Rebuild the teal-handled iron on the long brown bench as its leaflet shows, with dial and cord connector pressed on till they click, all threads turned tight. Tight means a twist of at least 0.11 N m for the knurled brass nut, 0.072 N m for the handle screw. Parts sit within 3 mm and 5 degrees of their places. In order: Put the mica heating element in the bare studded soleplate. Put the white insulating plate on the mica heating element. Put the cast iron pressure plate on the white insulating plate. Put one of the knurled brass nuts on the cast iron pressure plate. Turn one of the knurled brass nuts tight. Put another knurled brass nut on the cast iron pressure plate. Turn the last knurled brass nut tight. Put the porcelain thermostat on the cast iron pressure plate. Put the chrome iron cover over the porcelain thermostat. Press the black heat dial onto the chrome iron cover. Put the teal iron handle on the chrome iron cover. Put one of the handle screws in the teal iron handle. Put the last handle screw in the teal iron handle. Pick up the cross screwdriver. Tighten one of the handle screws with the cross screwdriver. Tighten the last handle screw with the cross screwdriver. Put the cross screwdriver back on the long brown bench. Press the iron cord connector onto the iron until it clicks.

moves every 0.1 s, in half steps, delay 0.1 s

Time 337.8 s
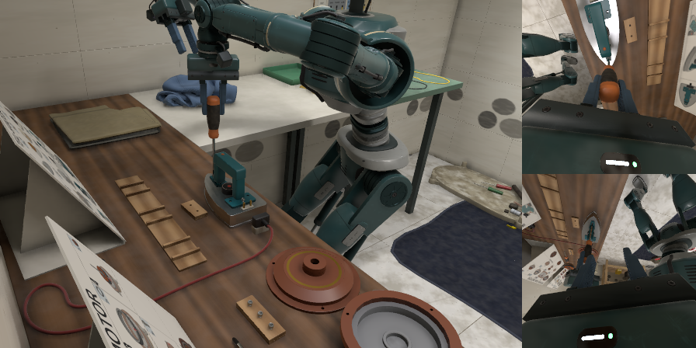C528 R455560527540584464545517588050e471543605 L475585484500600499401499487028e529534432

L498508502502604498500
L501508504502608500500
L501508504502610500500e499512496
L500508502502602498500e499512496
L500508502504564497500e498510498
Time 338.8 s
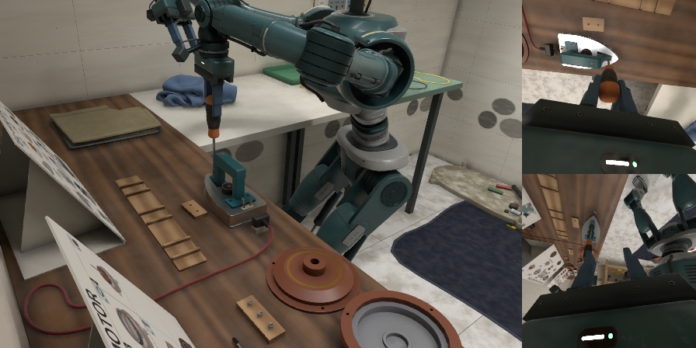C528 R455560527540584464545517588050e471543605 L475585484500600499451501587028e527538432

L502508502502602498500
L503506504502604498500e499512496
L502506502504604497500
L502506502504604497500
L502506502504604497500e501512496
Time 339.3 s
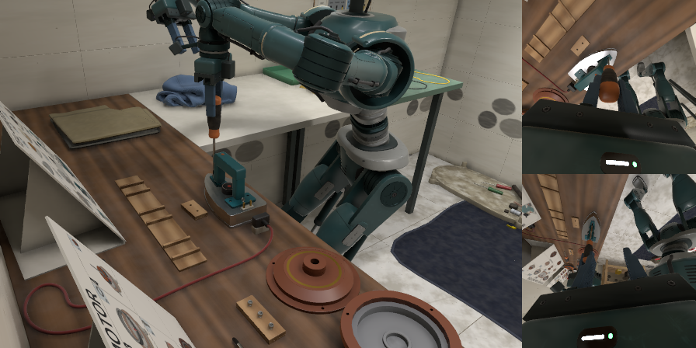C528 R455560527540584464545517588050e471543605 L475585485499600499537502593028e526541431

L504506501504604497500
L504506499504604497500
L502506500504606497500
L502506500502604498500e500510498
L502506502502604498500
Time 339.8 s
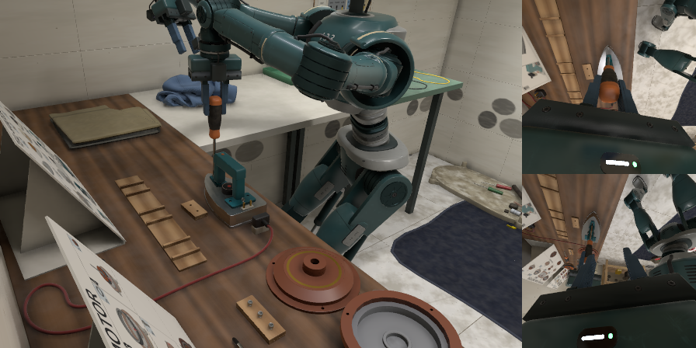C528 R455560527540584464545517588050e471543605 L475585484499600499598501521028e526544430

L502506500502606498500
L502506500502606498500
L500506500501604496500e500506498
L500506500501604496500
L500508500502604498500
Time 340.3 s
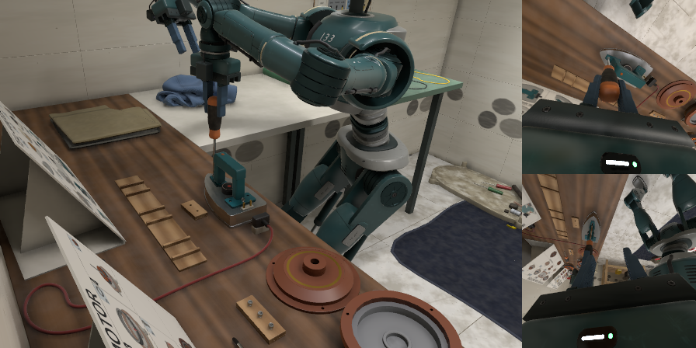C528 R455560527540584464545517588050e471543605 L475585484499600499579501439028e526545430

L500506500502596498500
L500498498502560498500
L502490498502516498500
L502488500502460498500
L500494502500418500500
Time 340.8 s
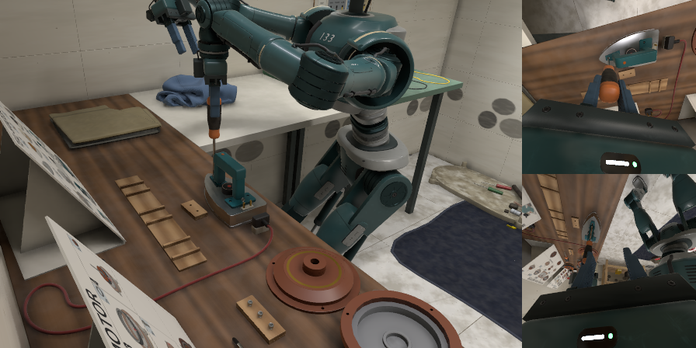C528 R455560527540584464545517588050e471543605 L475584484500600500518500402028e525547430

L500498502500400500500e502486502
L500500502500396500500
L500498502500396500500
L500500502500396500500
L500500502500394502500e504486501
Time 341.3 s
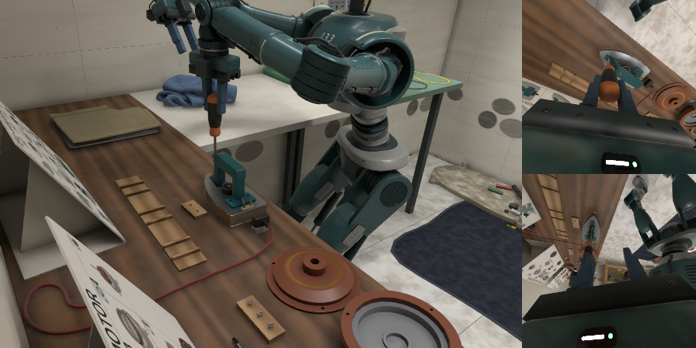C528 R455560527540584464545517588050e471543605 L475583484500600500587500451028e526545430

L500500502500394502500
L498498500500396500500
L498500500500396500500
L498500502500396500500e502488502
L498500502500396500500
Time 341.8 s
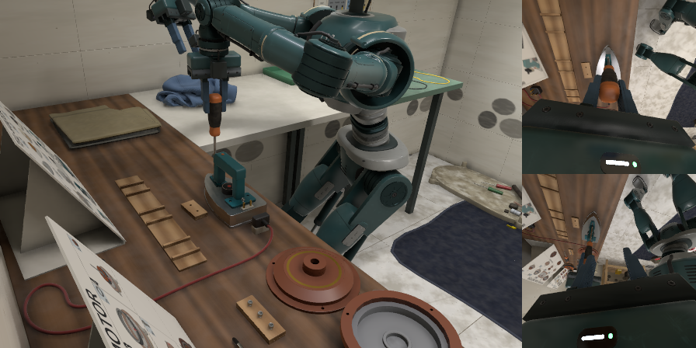C528 R455560527540584464545517588050e471543605 L475583484500600500589500545028e526542431

L498498500500394500500
L498498500500396500500e504486501
L498500498500396500500
L498500498500394500500
L500500498500396500500
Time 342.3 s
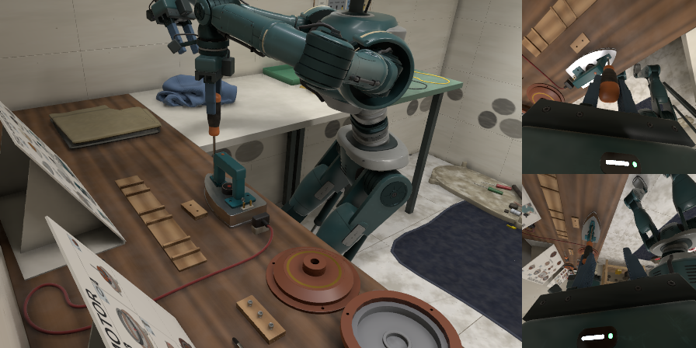C528 R455560527540584464545517588050e471543605 L475583485500600500512500599028e527539431

L500498498500396500500e505484503
L500498500500396500500
L498500500500396500500
L500500498500396500500
L500500498500396500500
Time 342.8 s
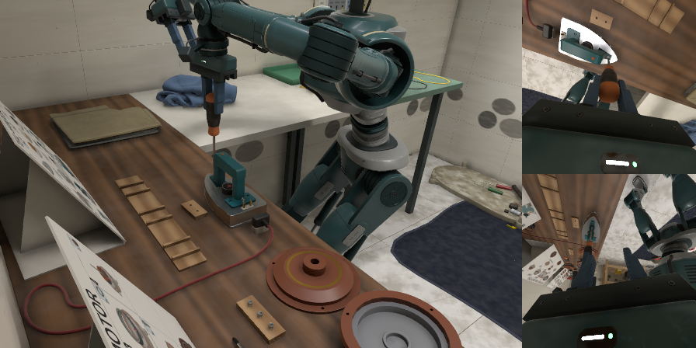C528 R455560527540584464545517588050e471543605 L474583484500600500424500565028e528536432

L500498498500396500500e507484503
L500500498500402500500
L500508498500440500500
L500516500500486500500
L500514500500542500500
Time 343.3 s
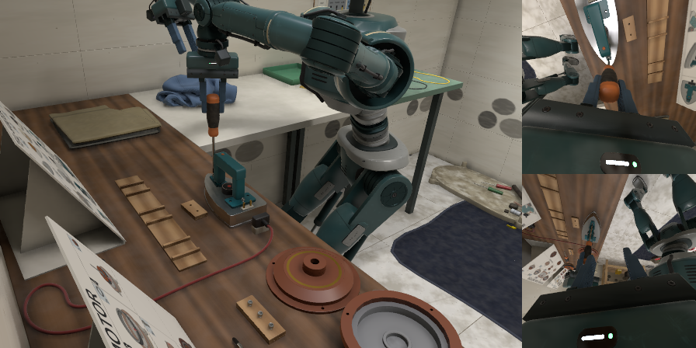C528 R455560527540584464545517588050e471543605 L474584484500600500401500486028e529533432

L500508502500586500500
L500506502500606500500
L500506502500610500500e496510499
L500506502502610500500
L500506502502604500500
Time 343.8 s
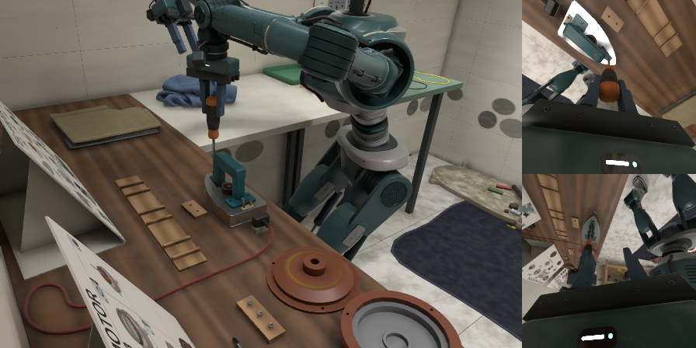C528 R455560527540584464545517588050e471543605 L474585484500600499411500545028e528536432

L500506502502564500500
L500506502502524500500
L500506502502506500500
hold
hold
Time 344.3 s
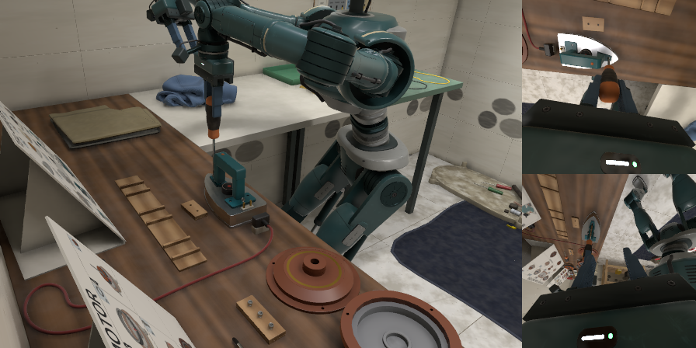C528 R455560527540584464545517588050e471543605 L475585484500600499451500587028e527537431

hold
L500508500502508500500
L500508502502544500500
L500508502502582500500
L502508502502602498500e500508498
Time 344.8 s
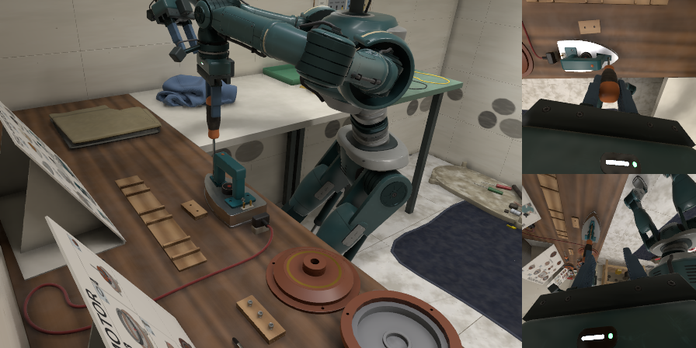C528 R455560527540584464545517588050e471543605 L475585484500600499471501596028e527538431

L502508502502606498500
L502508502502606500500
L502508502502604498500
L502508500502606498500
L504508499502606498500e501510496
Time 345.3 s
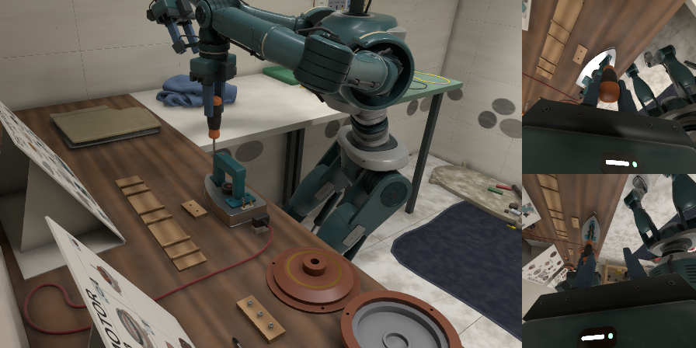C528 R455560527540584464545517588050e471543605 L475585485499600499562501578028e526541431

L504508499502604498500e503508495
L502508500502606498500e498512498
L502508500502606498500e499516496
L502508498502606498500e498514498
L502508498502606498500e500512498
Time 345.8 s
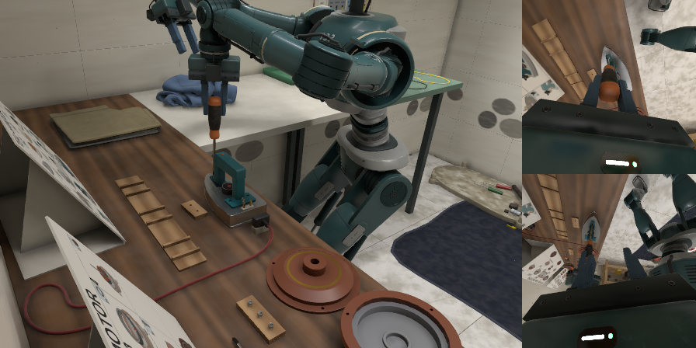C528 R455560527540584464545517588050e471543605 L475585484499600499600501493028e526543430

L502508498502604498500
L502508498502606498500
L502508500500606498500
L500508500499606496500
L500506498499598496500e496506501
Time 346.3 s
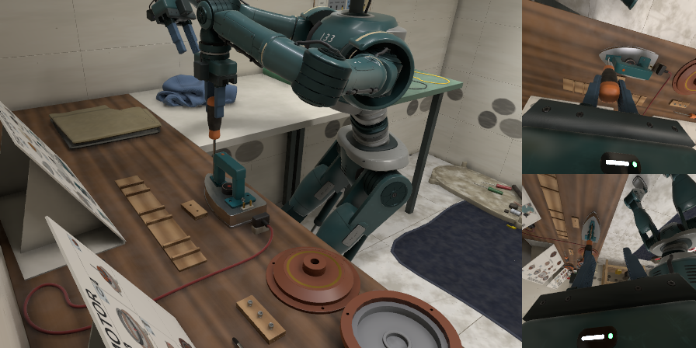C528 R455560527540584464545517588050e471544605 L475585484499600500550500414028e526546430

L502498498502562498500
L502490498502516498500
L502488500500462498500
L502494502500418498500
L500500502500398500500
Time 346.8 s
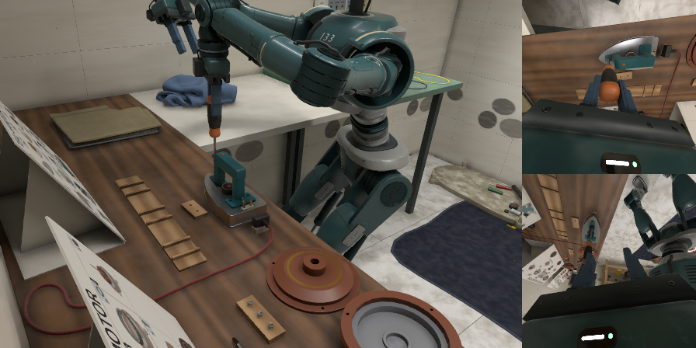C528 R455560527540584464545517588050e471543605 L475584483500600500537500407028e526546430

L500500502500398500500e504484501
L500498502500398500500
L500498502500396502500
L500500502500394500500
L498500500500394500500
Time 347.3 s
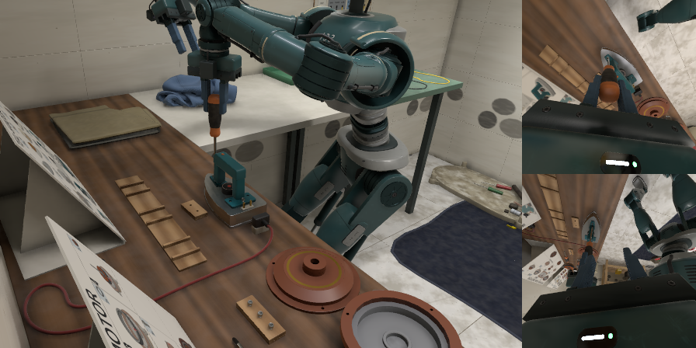C528 R455560527540584464545517588050e471543605 L476584484500600500595500468028e527543430

L498498502500394500500
L498498502500396500500e504484501
L498500502500396500500
L498500500500394500500
L498500500500394500500
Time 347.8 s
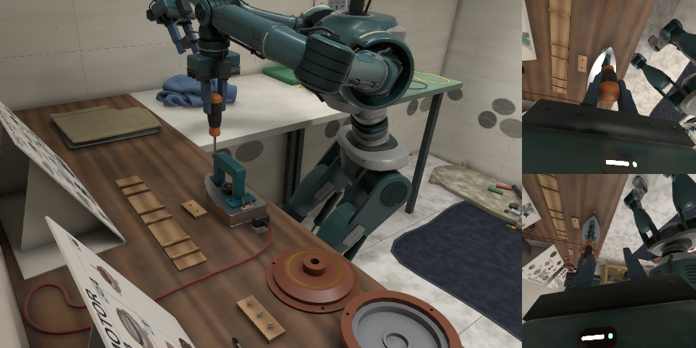C528 R455560527540584464545517588050e471543605 L475584484500600500579500561028e527540431

L498500500500396500500
L498500500498396500500e503484504
L498500498498396500500
L498498498500396500500
L500498498502396500500
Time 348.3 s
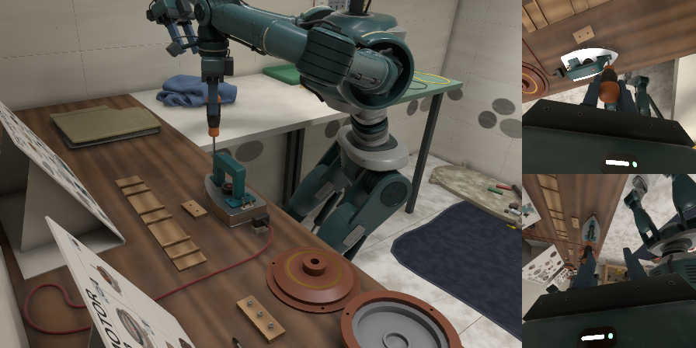C528 R455560527540584464545517588050e471543605 L475584484500600500492500600028e527537431

L500500498500396500500e506484501
L500500498500394500500
L500500500500396500500
L500500498500396500500
L500498498500396500500
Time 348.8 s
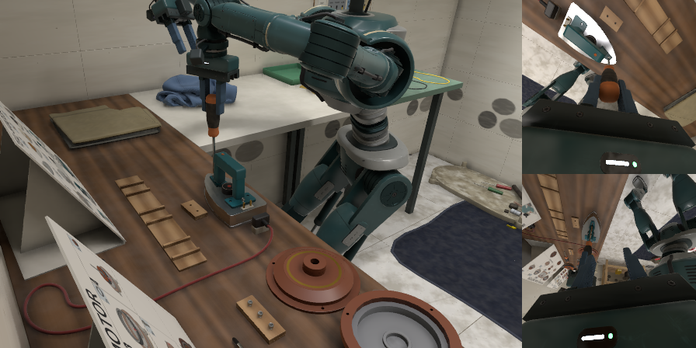C528 R455560527540584464545517588050e471543605 L474584484500600500408500540028e529535432

L502500498500402500500e507484503
L502508500500438500500
L500516500500486500500
L498514500500542500500
L500506500500586500500
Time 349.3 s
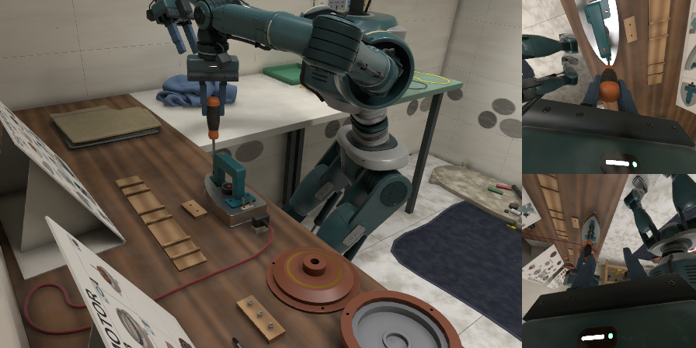C528 R455560527540584464545517588050e471543605 L475585484500600500400500491028e529533432

L500506500500606500500
L500508502500610500500
L500508502500610500500e498510498
L500508502500604500500
L500508500500566500500
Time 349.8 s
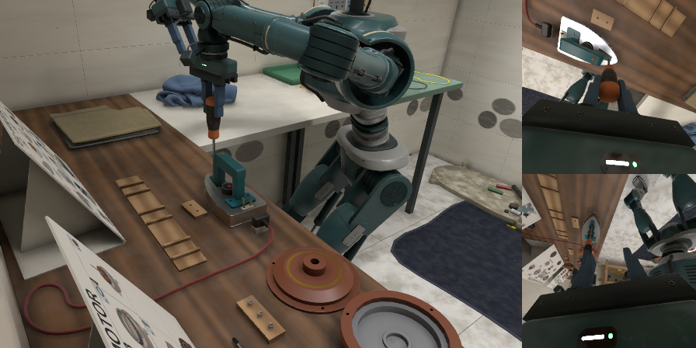C528 R455560527540584464545517588050e471543605 L475585484500600500428500570028e528536431

hold
hold
L500508500500502500500
L500508500500510500500
L500508500500544498500
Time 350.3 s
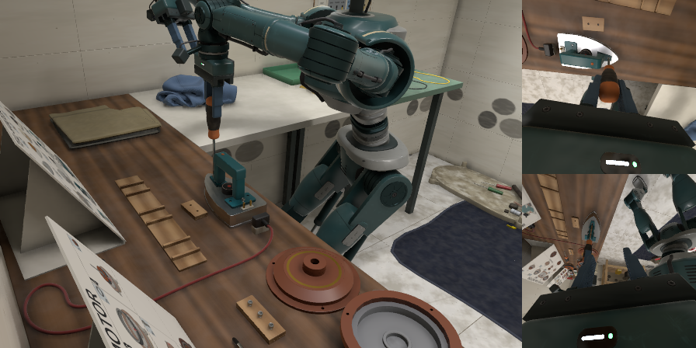C528 R455560527540584464545517588050e471543605 L475585484500600500451500587028e528536431

L500508500500582498500
L502508500502600500500
L502508500502604500500e499514496
L502508502500606498500e501508496
L502508502500606498500e498510498
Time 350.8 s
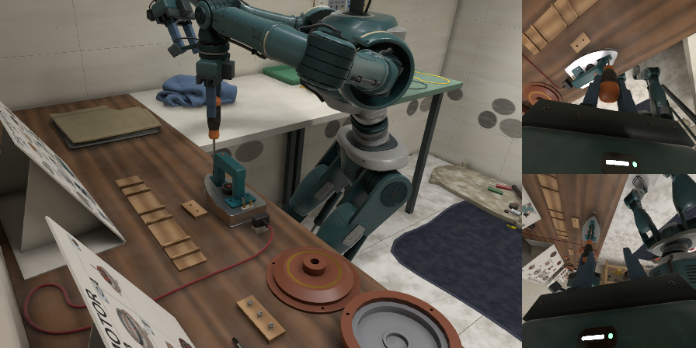C528 R455560527540584464545517588050e471543605 L475585484499600500518500598028e527539431

L502508500502606498500e499514496
L502508500502606498500e499514496
L504508499502606498500e499514496
L504508499502604498500e499514496
L502508498502606498500e499516496
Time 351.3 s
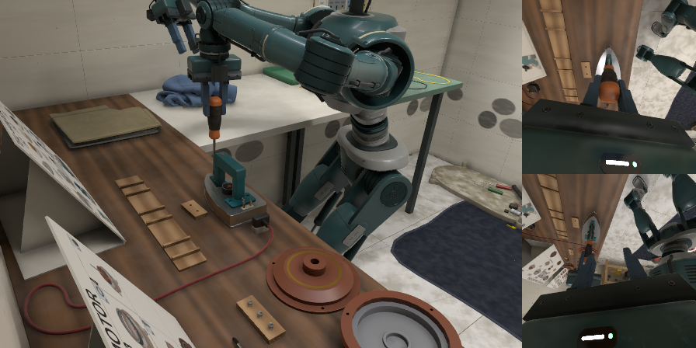C528 R455560527540584464545517588050e471543605 L475585484499600500595501532028e527541431

L502508498502606498500e498514498
L502508498500604498500e498512498
L502508498500606498500e498512498
L502508498500606498500e498514498
L502508498499604496500e498512498
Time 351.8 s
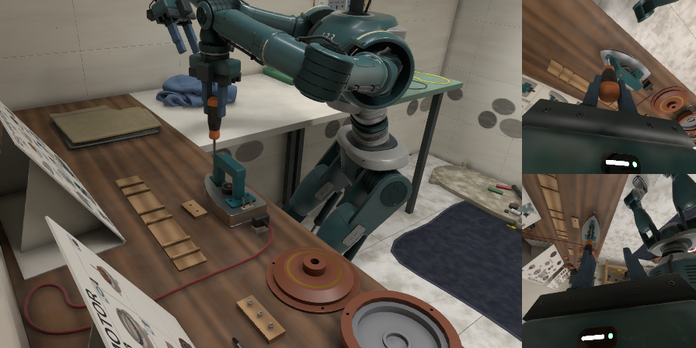C528 R455560527540584463545517588050e471543605 L475585484499600500585501447028e527544430

L500508498499604496500e496508501
L500506498499600496500
L502498498500564498500
L504490499500516498500
L504488499500462498500
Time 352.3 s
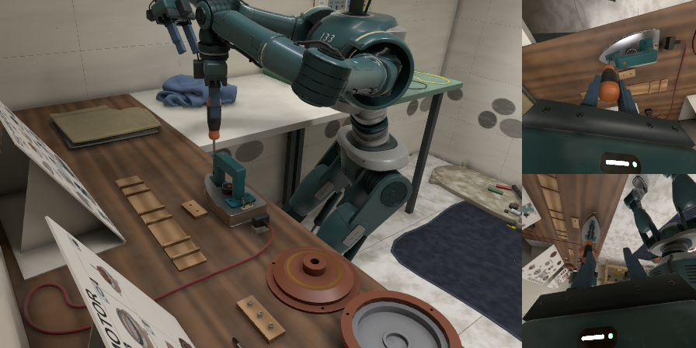C528 R455560527540584464545517588050e471543605 L475585483499600500517500401028e526546430

L502492502500418498500
L500498502500400500500
L500500502500396500500e502488502
L500500502500396500500
L498498502500396502500
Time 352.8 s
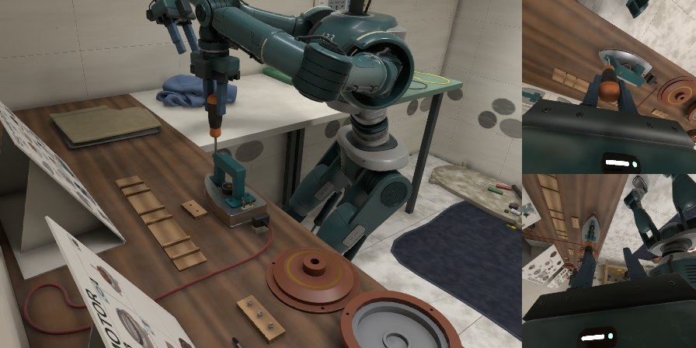C528 R455560527540584464545517588050e471543605 L476584484500600500582500443028e526544430

L498500502500396502500
L500500502500394500500e504486501
L500500502500394500500
L498498500500396500500
L498500500500396500500
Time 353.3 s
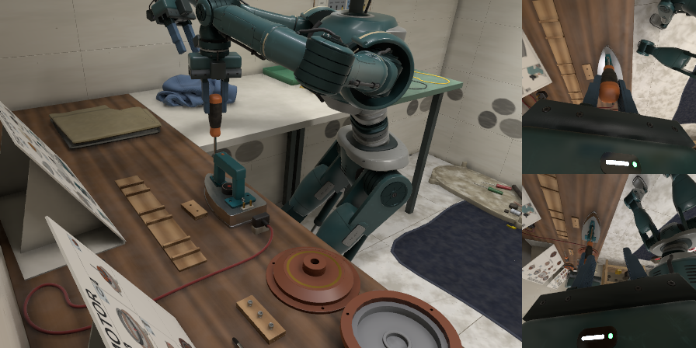C528 R455560527540584464545517588050e471543605 L476584484500600500593500536028e527541431

L498500500500396500500e502488502
L498500502500396500500
L498498500500396500500
L498500498500396500500e503486504
L498500498500396500500
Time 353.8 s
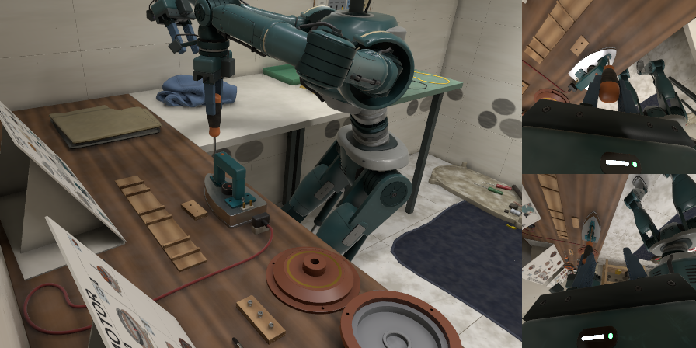C528 R455560527540584464545517588050e471543605 L475584484500600500522500598028e527538431

L498498500500394502500
L500498498500396500500
L500500498500396500500e505484503
L500500498500396500500
L500498500500394500500
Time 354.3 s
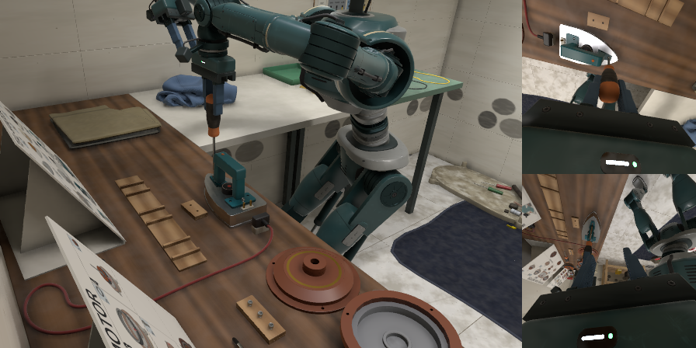C528 R455560527540584464545517588050e471543605 L475584484500600500431500572028e529535432

L500500498500394500500
L500500498500396500500
L500500498500404500500e507484503
L502508500500438500500
L500516500500486500500
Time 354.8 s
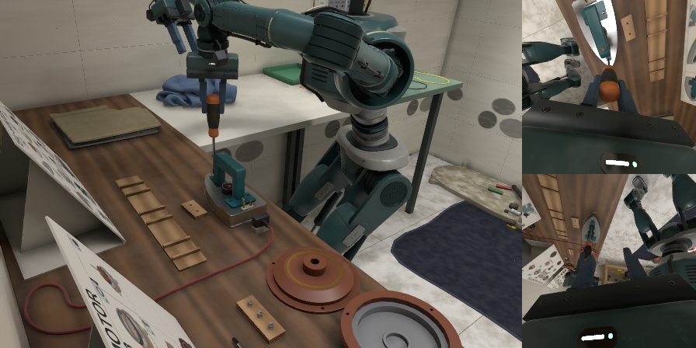C528 R455560527540584464545517588050e471543605 L475584483500600500401500489028e530532432

L500514500500542500500
L500506500500586498500
L500506500500606498500
L500506502500610498500e494512499
L500506502500610500500
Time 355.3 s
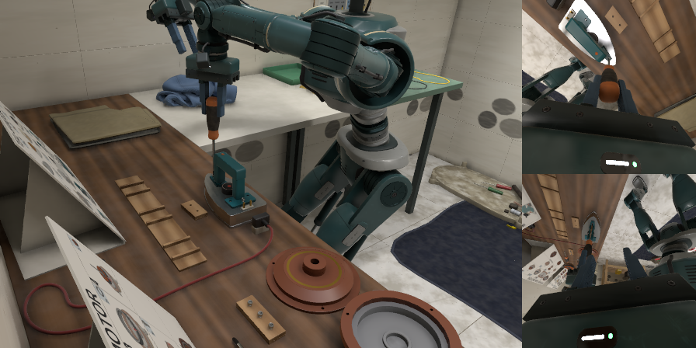C528 R455560527540584464545517588050e471543605 L474585484500600500411500545028e529534432

L502506502500602500500
L500506500500566500500
L500506500
L500506500502506500500
hold
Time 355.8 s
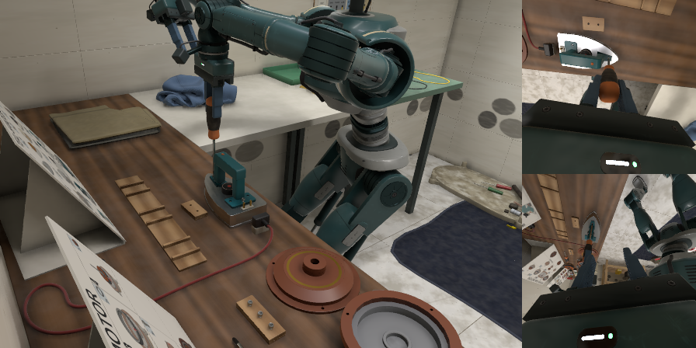C528 R455560527540584464545517588050e471543605 L475585484500600500451500587028e528536431

hold
L500506500500544498500
L500506502500586498500e498508498
L502506502500602500500
L504506501502606500500
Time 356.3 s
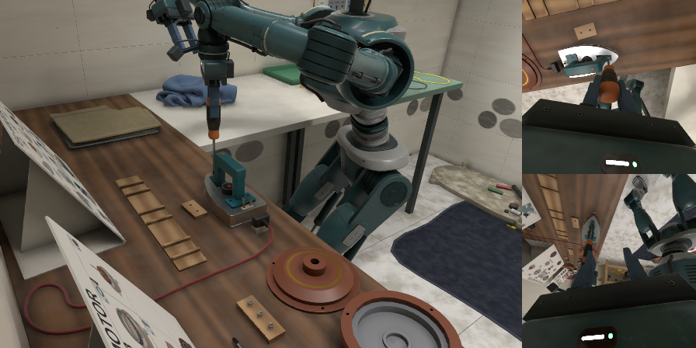C528 R455560527540584464545517588050e471543605 L475585484500600499480500598028e528537431

L502506500502606498500
L502506500502606498500e498510498
L502506500502606498500
L504506499500604498500
L504506499500606498500
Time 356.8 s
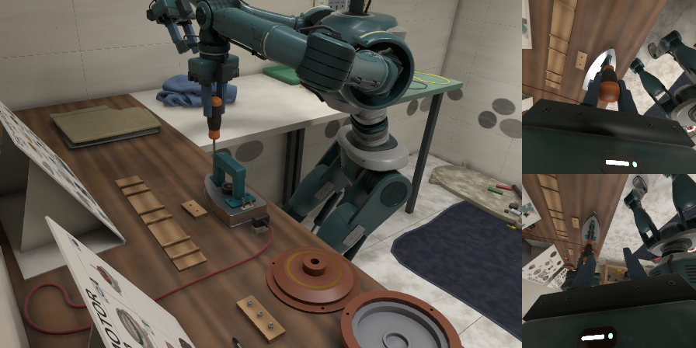C528 R455560527540584464545517588050e471543605 L475585484499600500576501565028e527540431

L504506499502606498500e500510498
L502506498502604498500
L502506498499604496500
L502506498499606496500
L504506497500606498500e498512498
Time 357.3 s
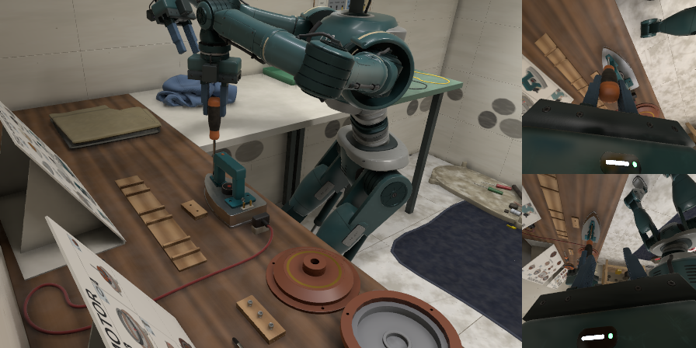C528 R455560527540584464545517588050e471544605 L475585484499600500597501474028e527543430

L504508497500606498500
L502508498499604496500
L500508498499606496500e496508501
L500506498499598496500e498504500
L502498498500562498500
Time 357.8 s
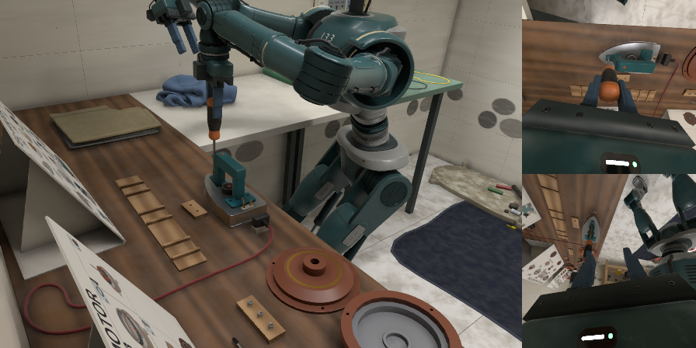C528 R455560527540584464545517588050e471543605 L475585484499600500534501406028e527545430

L504490497500518498500
L504488499500462498500
L502494502500418498500
L500498502500398500500
L500498502500396500500e506486499
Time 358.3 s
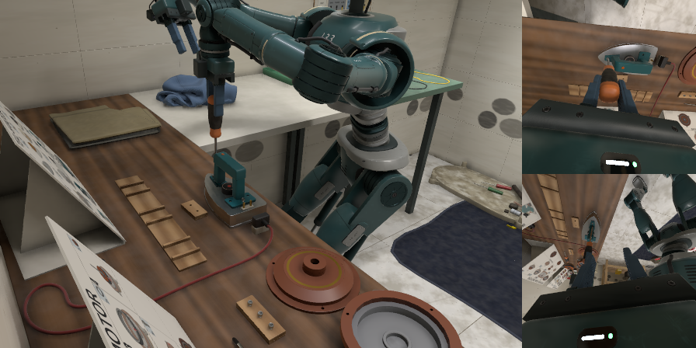C528 R455560527540584464545517588050e471543605 L476584483500600500554500416028e527544430

L500498502500396500500
L498500502500396500500
L498500502500396500500
L500500502500396500500e504486501
L500500502500396502500
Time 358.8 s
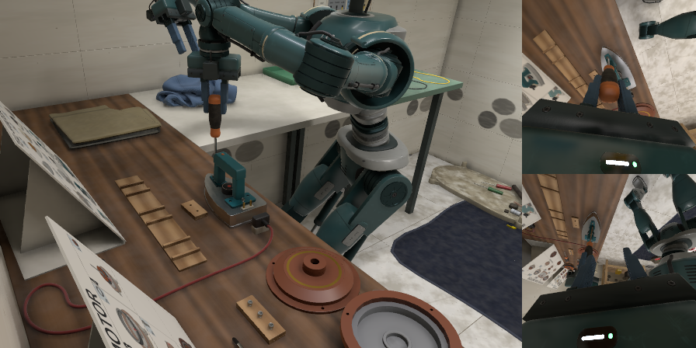C528 R455560527540584464545517588050e471543605 L476584484500600500600500498028e527542430

L498498502500396502500
L498500500500394500500
L498500500500394500500e501486504
L498500500500396500500
L498498500500396500500
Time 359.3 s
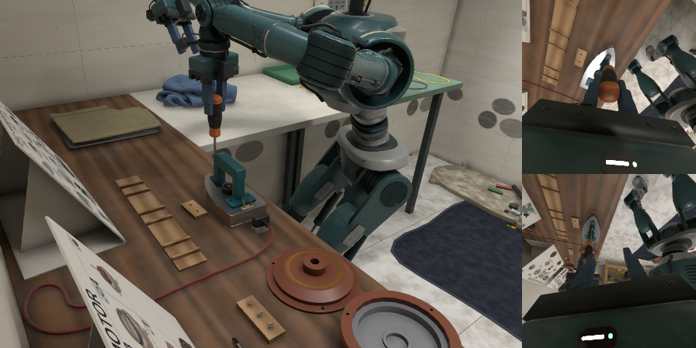C528 R455560527540584464545517588050e471543605 L475584484500600500557500582028e528539431

L498498500500396500500
L498500498500396500500e505484503
L498500498500396500500
L498498498500396500500
L500500498500394500500
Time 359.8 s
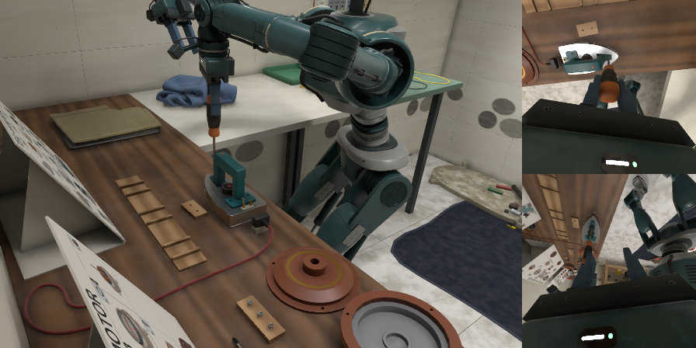C528 R455560527540584464545517588050e471543605 L475584484500600500464500593028e528535432

L500500498500394500500
L500498498500396500500e507484503
L500498498500396500500
L500500500500396500500
L502502500500402500500
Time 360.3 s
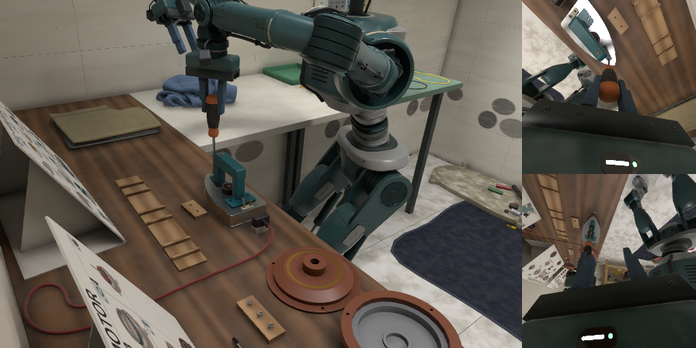C528 R455560527540584464545517588050e471543605 L475584483500600500402500521028e530532432

L502510500500440500500
L500514500500486500500
L500512500500542500500e500504498
L500506500500586500500e498506498
L500506500500604498500
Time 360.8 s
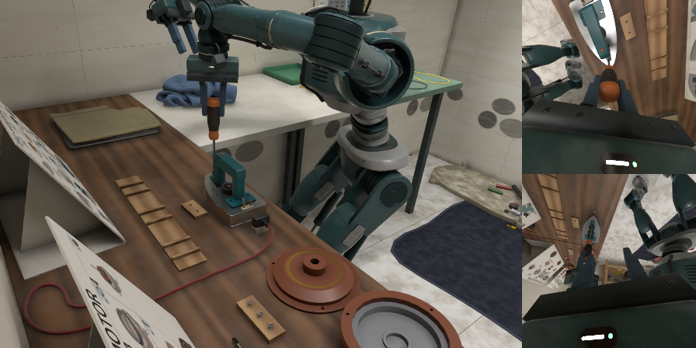C528 R455560527540584464545517588050e471543605 L475586484499600500400499507028e530532432

L500506500500610498500
L500506502500612498500
L502506502500604500500
L502506500500564500500
L500506500500524498500
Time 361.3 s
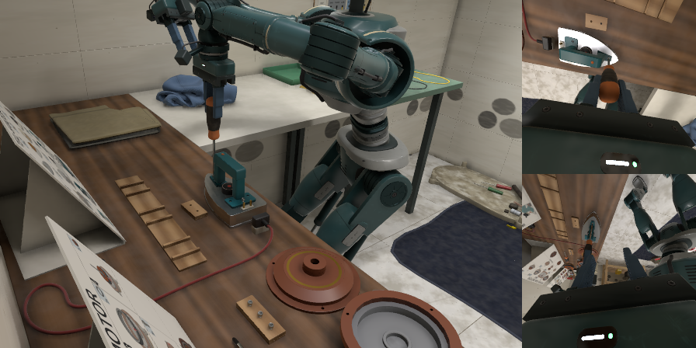C528 R455560527540584464545517588050e471543605 L475586484499600500443500582028e528535431

hold
hold
L502506500502544500500e504502497
L502506500502588500500
L502506500500604498500
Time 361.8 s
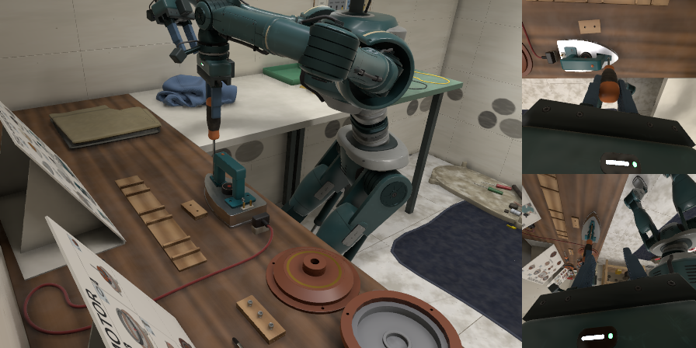C528 R455560527540584464545517588050e471543605 L475586484500600500462500593028e528536431

L502506502500604498500
L504506499500604498500e499512496
L504506499502606498500
L504506499502606498500
L504508499500606498500
